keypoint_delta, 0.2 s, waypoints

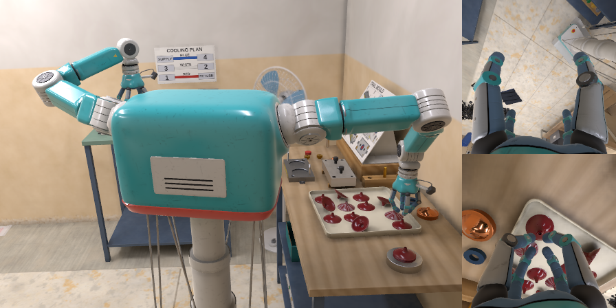R 552 730 1267, 0 100 0, -98 0 20, 20, tips 0 -17 123, 17 0 123, 0 16 123, -16 0 123. L -370 399 1514, 0 100 0, 98 0 -21, 126, tips 0 73 123, 73 0 123, 0 -73 123, -73 0 123. Base. Camera 796, -2 37 93, 100 5 0

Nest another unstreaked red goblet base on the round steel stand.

R500526500506500496497501498t500500500i500500500m500500500r500500500 L500500500 B500500500
